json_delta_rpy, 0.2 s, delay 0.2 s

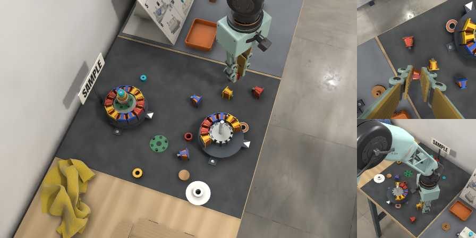R 843 -42 77, 1 0 -100, 55 84 0, 21. Camera 731 649 1131, 19 -41 -89, -94 -33 -5

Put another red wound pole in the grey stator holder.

{"arm": {"position": {"x": -14.6, "y": 45.8, "z": 10.0}, "rotation": {"roll": -0.1, "pitch": 0.0, "yaw": -9.8}, "grip": 0.07}}
